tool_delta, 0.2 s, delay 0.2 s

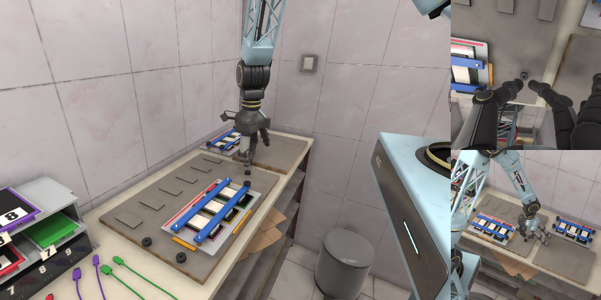R 82 370 703, 1 100 -1, 42 0 91, 8, tips 0 -17 176, 30 125 156, 0 15 178, -30 124 157. Camera 447, 0 43 90, 100 -1 0

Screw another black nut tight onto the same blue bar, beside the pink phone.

R499499515500500476499t500501499i500500501m500499499r500500501
